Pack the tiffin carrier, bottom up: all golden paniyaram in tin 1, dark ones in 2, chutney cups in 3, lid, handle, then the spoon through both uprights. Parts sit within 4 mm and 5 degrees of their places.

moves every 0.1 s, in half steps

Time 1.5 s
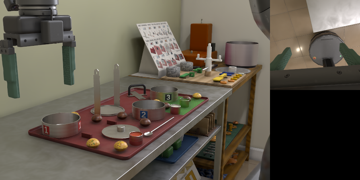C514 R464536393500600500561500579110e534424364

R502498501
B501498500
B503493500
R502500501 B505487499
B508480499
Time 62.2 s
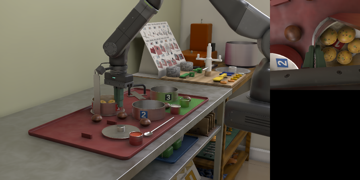C514 R490592553500600500424500565002e536458526

hold
R503500500499500498510
R503500500499500498506
hold
hold
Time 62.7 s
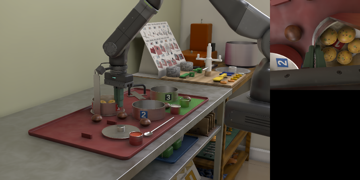C514 R490592553500600500424500565012e536458526

hold
hold
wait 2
R502486499
R502476499500502503500
R503464497498508504500
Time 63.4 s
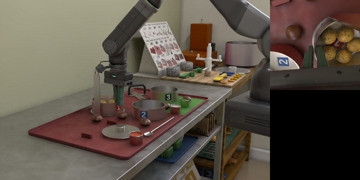C514 R490590553500600500424500565007e537456525

R503460495495516504540
R504464486492524507540
R508474475492530509540
R511484464492532509540
R512494456492530509521
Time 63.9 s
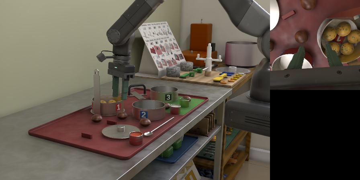C514 R491583548492600495441500581053e543449523

R512500456493528511500
R512502461495524510500
R509500471495518507500
R507500484497510503500
R505500493498504501500
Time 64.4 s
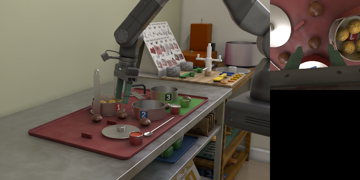C514 R493583539485599493458500591056e545446519

R503498497
hold
hold
R503506500
R502516499
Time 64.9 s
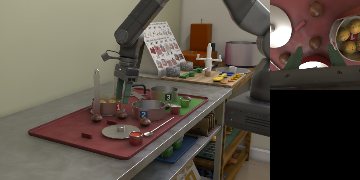C514 R493584539484598492458500591056e545447519

R500534500
R500546500
R501552502
R503548500
R503536500
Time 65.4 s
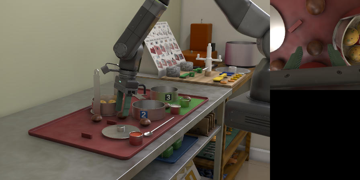C514 R493596539484598492458500591056e537455521

R502522499
R503510500
R503502500
hold
R501496502501500502482
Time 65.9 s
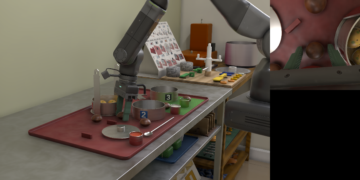C514 R493599539484598492458500591056e535457521

hold
R502498499500500500500
hold
hold
hold
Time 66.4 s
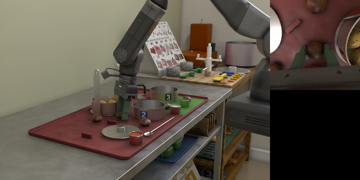C514 R493599539484598493458500591039e535457521

R503498500500500500497
R503498500500500500490
hold
R503498500500500500506
hold
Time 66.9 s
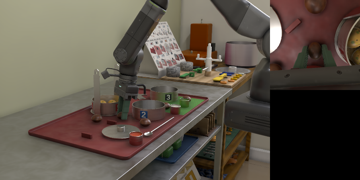C514 R493599539484599493458500591030e535457521

hold
R503498500500500500507
hold
hold
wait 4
R502486499
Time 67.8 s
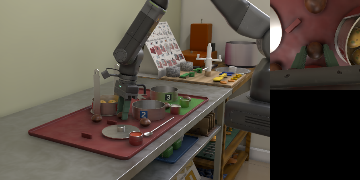C514 R493599539485599493458500591037e536457521

R502474499500498500500
R503470500500488500500
R506470500500476500500
R508466501500468500500
R510464499498464501500
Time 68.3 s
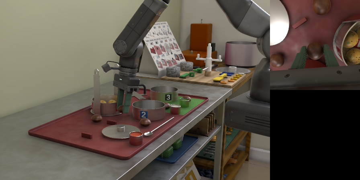C514 R494591539486599491445500583037e540452521

R514464498498462501500
R518466500500462500500
R523468499500464500500
R526470499500464500500
R527470501500462500500
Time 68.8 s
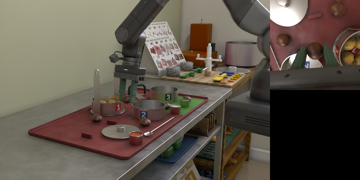C514 R498583538490598486419500559037e547446521

R530472501500462500500
R533476501500464500500
R533480501500464500500
R533484501500464500500
R535490501500464500500
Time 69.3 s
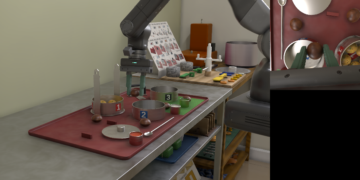C514 R506577539495598483404500528037e552441522

R537496500500462500500
R537500500500462500500
R537506500500464500500
R535512501500464500500
R535518501500464500500
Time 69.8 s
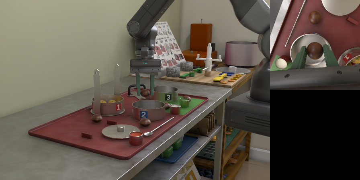C514 R515578539501598483400500493037e554440523

R533520501500464500500
R527522501500462500500
R521526500500464500500
R514534501500470500500
R510540499500478500500
